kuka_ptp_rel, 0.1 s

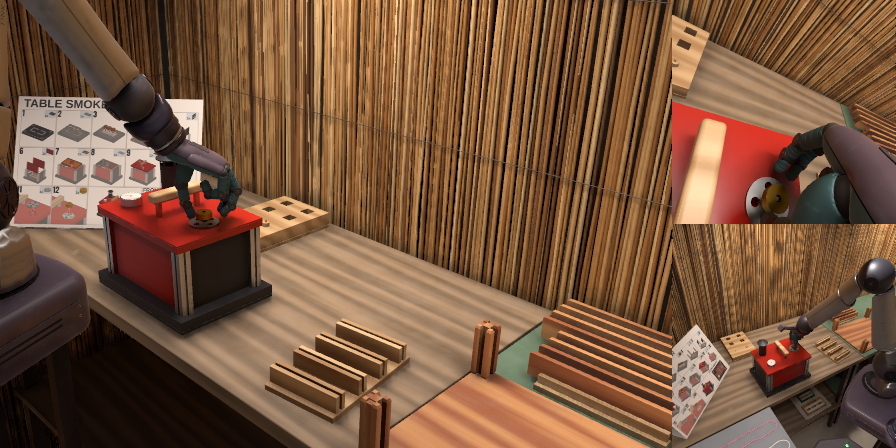R joints -24 24 -21 120 120 -23 -76, 498 -31 189, 0 0 -100, 73 -69 0, 39, tips 15 20 124, 24 74 125, 6 74 125, -10 40 66, -22 40 59. Torso joints 787. Base. Camera -473 -705 654, 84 37 -39, 41 -91 2

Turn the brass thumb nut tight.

PTP_REL {A1 -0.94, A2 0.38, A3 -3.73, A4 0.32, A5 -3.67, A6 6.86, A7 -3.02}
GRIP(38.9)
